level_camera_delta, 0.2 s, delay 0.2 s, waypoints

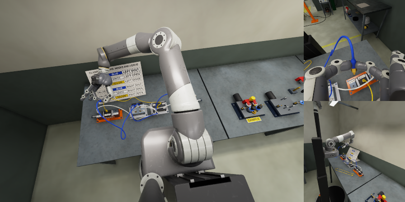R -314 675 356, -16 60 -78, -96 7 26, 6, tips 0 -17 157, 30 106 172, 0 12 159, -30 95 176. Base. Head -7 62. Camera 982, 0 88 47, 100 0 0

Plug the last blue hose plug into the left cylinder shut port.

R508571521476543510494t500511494i500504498m500483489r500500500 E499500
